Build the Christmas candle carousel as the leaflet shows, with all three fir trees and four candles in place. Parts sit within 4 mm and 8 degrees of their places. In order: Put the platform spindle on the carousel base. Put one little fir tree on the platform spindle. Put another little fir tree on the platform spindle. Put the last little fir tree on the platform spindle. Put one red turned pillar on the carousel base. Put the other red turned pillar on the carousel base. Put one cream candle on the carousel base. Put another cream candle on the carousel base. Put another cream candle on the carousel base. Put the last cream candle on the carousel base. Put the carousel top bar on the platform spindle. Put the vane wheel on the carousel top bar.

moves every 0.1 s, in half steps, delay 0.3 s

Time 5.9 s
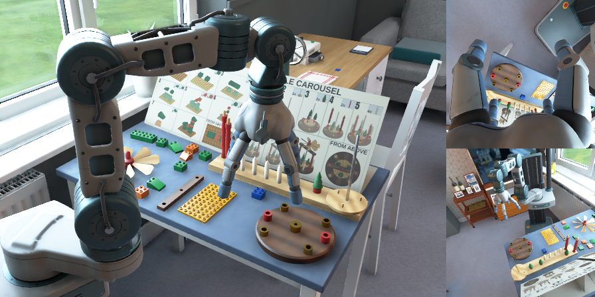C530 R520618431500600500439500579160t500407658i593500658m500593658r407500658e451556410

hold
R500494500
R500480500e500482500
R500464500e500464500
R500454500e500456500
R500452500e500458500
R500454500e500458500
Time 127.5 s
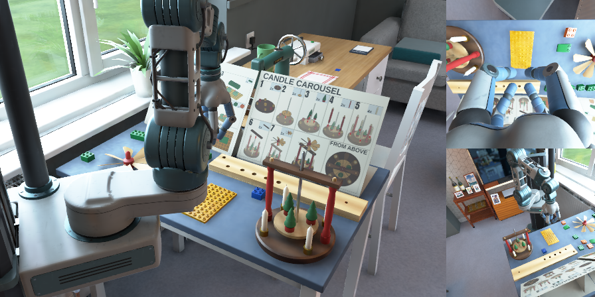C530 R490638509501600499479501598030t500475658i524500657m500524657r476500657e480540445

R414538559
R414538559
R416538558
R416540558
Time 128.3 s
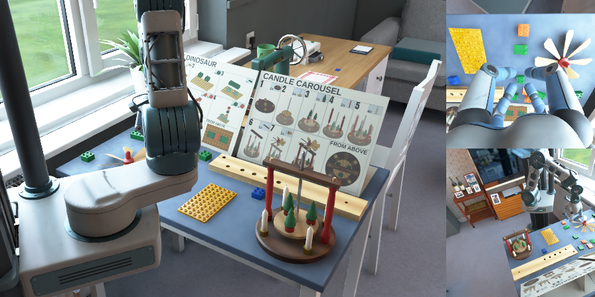C530 R453654534501600499479501598030t500475658i524500657m500525657r476500657e467544480

R423542554e450544560
R439538540e458538547
R460530527503502501500e470524533
R481518514
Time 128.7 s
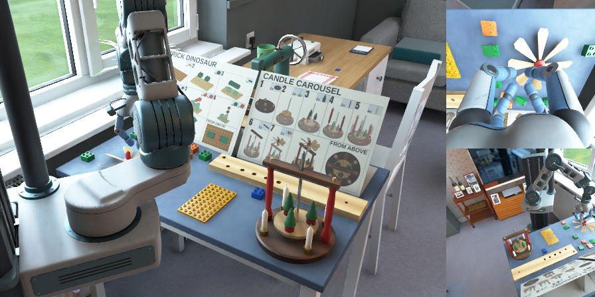C530 R434663547501600499479501598030t500475658i524500657m500525657r476500657e455552496

R495508504
hold
R502500499
hold
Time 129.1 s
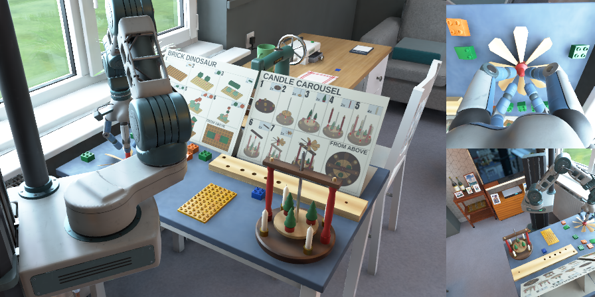C530 R425670553500600500479501598030t500475658i524500657m500525657r476500657e448558504

hold
R500516500
R500534500
R500538500
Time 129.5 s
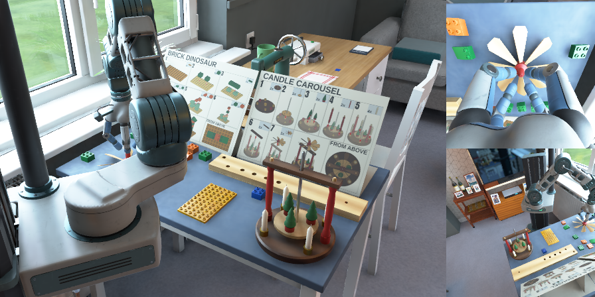C530 R425670554500600500479500598030t500475658i524500657m500525657r476500657e448558504

R500530500t500506500i495500500m500495500r505500500
R501518497
R500508500t500506500i495500500m500495500r505500500
Rt500506500i495500500m500495500r505500500
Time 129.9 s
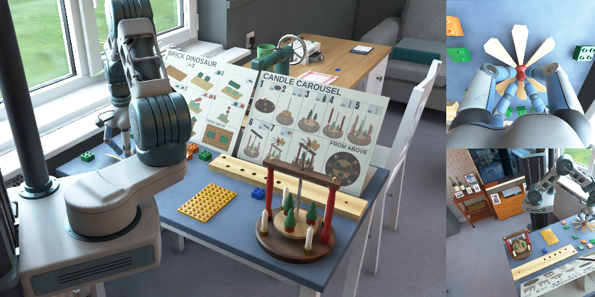C530 R425676554500600500479500598030t500475658i524500657m500525657r476500657e446560507

R500500500t500506500i495500500m500495500r505500500
Rt500506499i495500500m500495500r505500500
Rt500501499i495500500m500497500r505500500
Rt500502499i498500499m500498499r501500499
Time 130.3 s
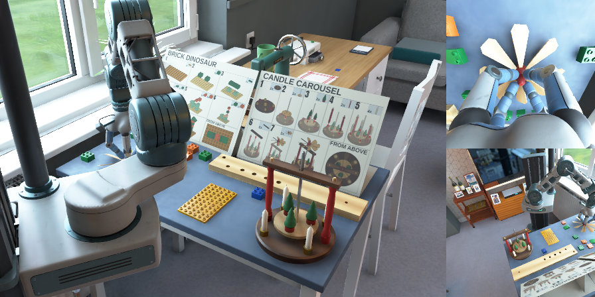C530 R425678554500600500479500598017t500483658i519500657m500519657r481500657e446562508

Rt500513494i483500491m500483491r516500491
Rt500523487i469500479m500469479r530500479
Rt500528481i461500469m500460469r539500470
hold
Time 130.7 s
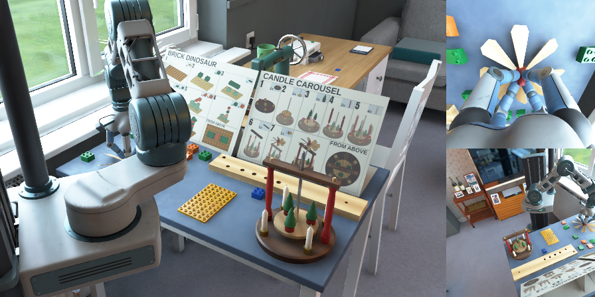C530 R425678554500600500479500598013t500485658i516500658m500517658r484500658e446562508

Rr537500471
R500498500
R500488500
R503476497
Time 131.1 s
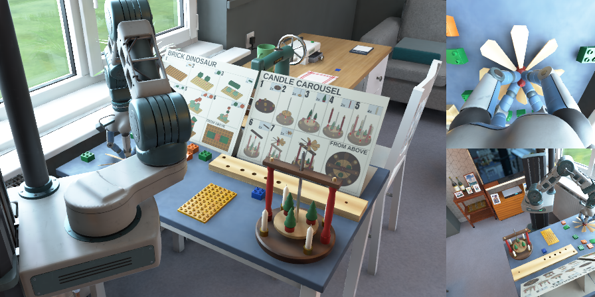C530 R425678554500600500479500598009t500488657i514500657m500515657r486500657e446562508

R515466489
R533458477
R553450462
R572446450
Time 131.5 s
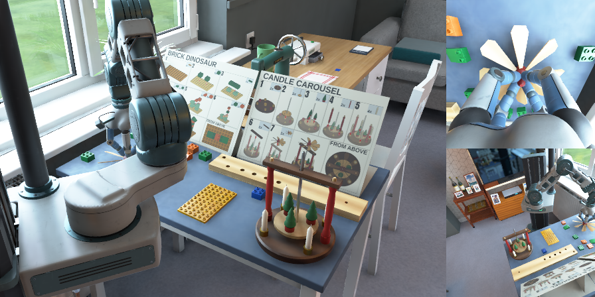C530 R425675553500600500479500598009t500488657i514500657m500515657r486500657e447560507

R579446443
R580448443
R580450443
R584452442
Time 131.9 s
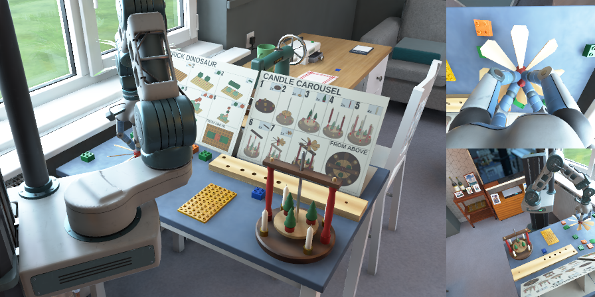C530 R438664544500600501479499598008t500488657i514500657m500515657r486500657e455552496

R584452442
R582452442497498499500
R582452442
R582452442
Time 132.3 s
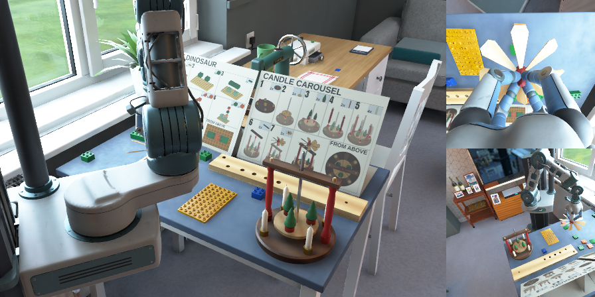C530 R456654532500600501479499598008t500488657i514500657m500515657r486500657e468544479

R582452442
R583452444
R583450444
R585450444
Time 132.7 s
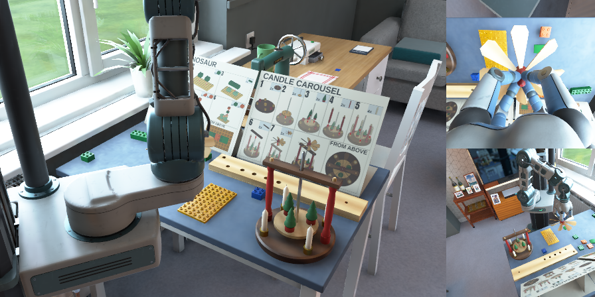C530 R473643519500600501478499598008t500488657i514500657m500515657r486500657e476541460

R585450444
R583452444
R583452444
R584450446
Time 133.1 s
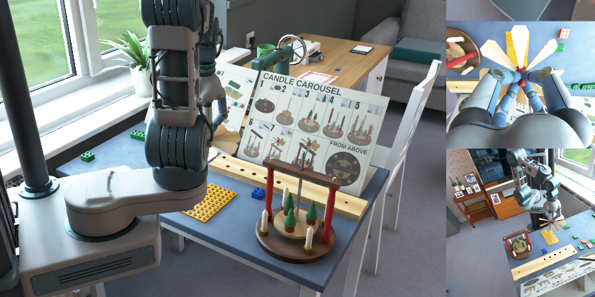C530 R491633507500600500478500598008t500488657i514500657m500515657r486500657e479539443

R584450446
R584452446t500526483i462501470m500461469r537501471
R585454444
R585456444
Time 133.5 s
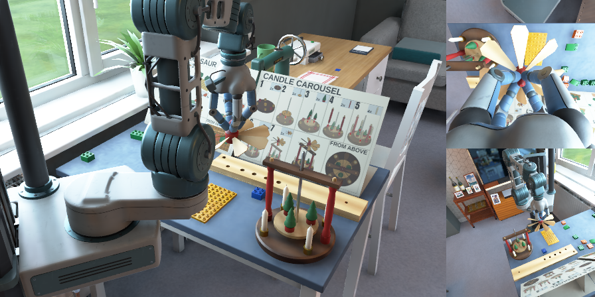C530 R509622495500600500478500598008t500488657i514500657m500515657r486500657e479539432

R587462443
R589468442
R587482443
R580496449
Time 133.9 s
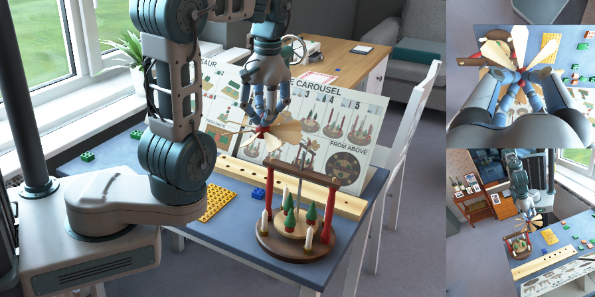C530 R527612482500600500478500598008t500488657i514500657m500515657r486500657e480539428

R560512464
R536524480
R515520493
R504512499
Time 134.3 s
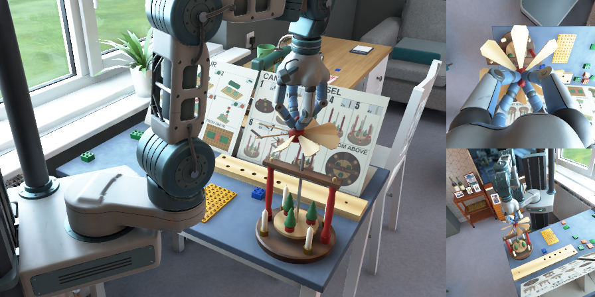C530 R545609471500600500478500598008t500488657i514500657m500515657r486500657e485540429

R498506501
R498504501
hold
hold
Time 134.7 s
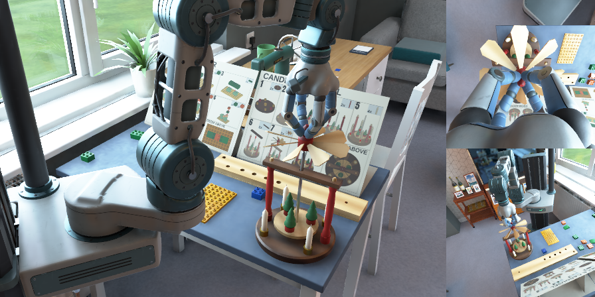C530 R548613469500600500478500598008t500488657i514500657m500515657r486500657e488540429

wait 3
R500504500
R498506501
R498508501
R500510500
